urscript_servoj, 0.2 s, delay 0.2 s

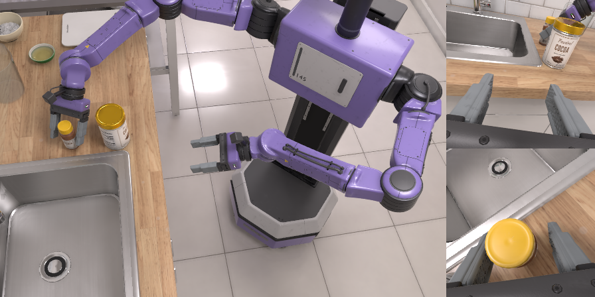R joints 107 66 58 62 112 52 -50, 659 -526 49, 60 20 -77, 32 -95 0, 70. L joints 87 19 79 107 -5 40 75, 508 -172 93, 57 -77 -28, -80 -60 0, 70. Torso joints 736. Camera 983 172 1079, -46 -26 -85, -57 82 6
servoj([1.8686, 1.1505, 1.0162, 1.0898, 1.9634, 0.9126, -0.8787]) # right
rq_move(65) # right
servoj([1.5102, 0.3398, 1.3727, 1.8704, -0.0820, 0.7015, 1.3175]) # left
rq_move(65) # left
set_torso([0.736])

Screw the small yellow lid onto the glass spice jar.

servoj([1.8909, 1.1675, 1.0107, 1.1104, 1.9445, 0.9239, -0.8703]) # right
